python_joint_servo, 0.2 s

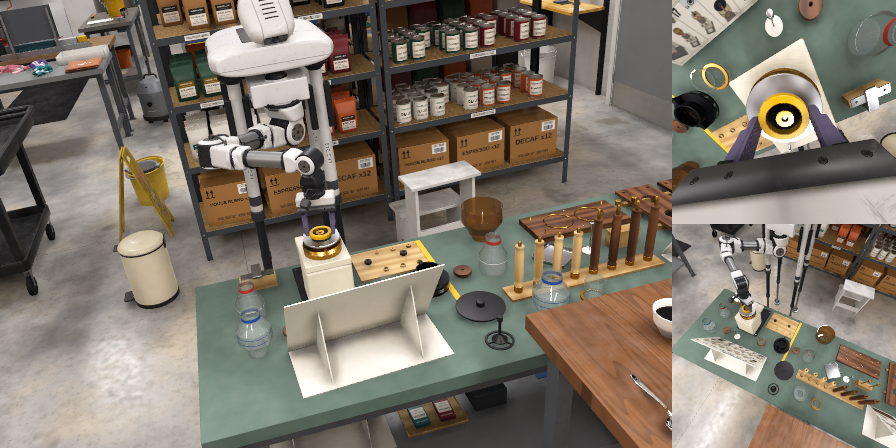R joints 53 99 -87 105 -80 91 -113, 729 -1 250, -1 0 -100, -26 -97 0, 66. Torso joints 684. Base. Camera 2274 -204 1117, -87 14 -48, 22 97 -12
arm.servo_j([0.926, 1.721, -1.510, 1.827, -1.404, 1.596, -1.970])
arm.gripper.move(0.066)
torso.move(0.684)
base.move(0.000, 0.000, 0.000)

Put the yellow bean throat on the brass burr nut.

arm.servo_j([0.926, 1.719, -1.513, 1.827, -1.406, 1.595, -1.971])
arm.gripper.move(0.056)
